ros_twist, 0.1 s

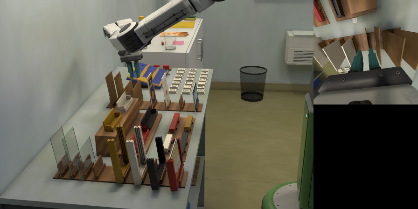R 733 -295 162, -15 0 -99, 99 5 -15, 20. Base. Camera 187 1586 778, 21 -91 -37, -98 -22 -3

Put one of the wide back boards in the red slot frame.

twist: {linear: {x: -0.003, y: -0.044, z: -0.097}, angular: {x: 0.00, y: 0.00, z: 0.00}}
gripper: {position: 0.020}
cmd_vel: {linear: {x: 0.000, y: 0.000}, angular: {z: 0.00}}
